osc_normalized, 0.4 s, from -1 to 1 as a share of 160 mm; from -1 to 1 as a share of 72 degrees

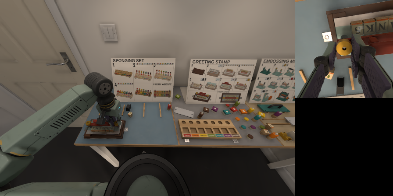R 504 163 88, 1 -1 -100, 17 99 0, 23. Base. Head 0 46. Camera 237 0 541, 70 0 -72, 0 -100 0

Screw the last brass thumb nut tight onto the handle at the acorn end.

[0.000, -0.001, 0.000, 0.000, -0.001, 0.007, 0.36, 0.000, 0.000, 0.000, 0.000, 0.000]
